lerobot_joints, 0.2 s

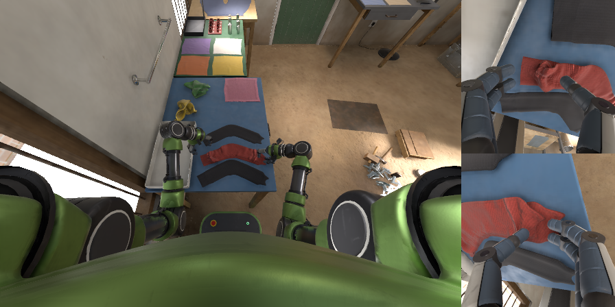R joints 17 -6 105 62 -91 100, 465 -181 790, 13 35 -93, -33 -87 -37, 27, tips 0 -22 145, 12 22 146, -12 21 146. L joints 2 1 114 39 -91 126, 497 153 852, 4 -8 -100, 47 -88 9, 66, tips 0 42 146, 12 -41 147, -12 -41 147. Torso joints 589. Base. Head 0 63. Camera 96 0 1575, 45 0 -89, 0 -100 0
{"right_j1.pos": 16.7, "right_j2.pos": -5.6, "right_j3.pos": 104.7, "right_j4.pos": 61.8, "right_j5.pos": -90.6, "right_j6.pos": 99.9, "right_grip.pos": 21, "right_thumb_x.pos": 0.0, "right_thumb_y.pos": -21.9, "right_thumb_z.pos": 145.1, "right_index_x.pos": 11.5, "right_index_y.pos": 22.1, "right_index_z.pos": 146.3, "right_middle_x.pos": -11.5, "right_middle_y.pos": 21.4, "right_middle_z.pos": 146.5, "left_j1.pos": 1.8, "left_j2.pos": 1.4, "left_j3.pos": 113.8, "left_j4.pos": 39.4, "left_j5.pos": -90.7, "left_j6.pos": 125.8, "left_grip.pos": 53, "left_thumb_x.pos": 0.0, "left_thumb_y.pos": 42.0, "left_thumb_z.pos": 145.5, "left_index_x.pos": 11.5, "left_index_y.pos": -41.4, "left_index_z.pos": 146.7, "left_middle_x.pos": -11.5, "left_middle_y.pos": -41.4, "left_middle_z.pos": 146.6, "t1.pos": 589.5, "forward.pos": 0.0, "left.pos": 0.0, "turn_left.pos": 0.0, "pan.pos": 0.0, "tilt.pos": 63.1}

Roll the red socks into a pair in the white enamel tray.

{"right_j1.pos": 16.6, "right_j2.pos": -5.6, "right_j3.pos": 104.8, "right_j4.pos": 61.5, "right_j5.pos": -90.5, "right_j6.pos": 100.0, "right_grip.pos": 18, "right_thumb_x.pos": 0.0, "right_thumb_y.pos": -18.6, "right_thumb_z.pos": 144.4, "right_index_x.pos": 11.5, "right_index_y.pos": 20.1, "right_index_z.pos": 145.6, "right_middle_x.pos": -11.5, "right_middle_y.pos": 18.9, "right_middle_z.pos": 145.9, "left_j1.pos": 1.7, "left_j2.pos": 1.4, "left_j3.pos": 113.8, "left_j4.pos": 39.4, "left_j5.pos": -90.7, "left_j6.pos": 125.8, "left_grip.pos": 52, "left_thumb_x.pos": 0.0, "left_thumb_y.pos": 42.3, "left_thumb_z.pos": 145.5, "left_index_x.pos": 11.5, "left_index_y.pos": -40.5, "left_index_z.pos": 146.7, "left_middle_x.pos": -11.5, "left_middle_y.pos": -40.5, "left_middle_z.pos": 146.6, "t1.pos": 589.5, "forward.pos": 0.1, "left.pos": 0.1, "turn_left.pos": 0.0, "pan.pos": 0.1, "tilt.pos": 63.0}
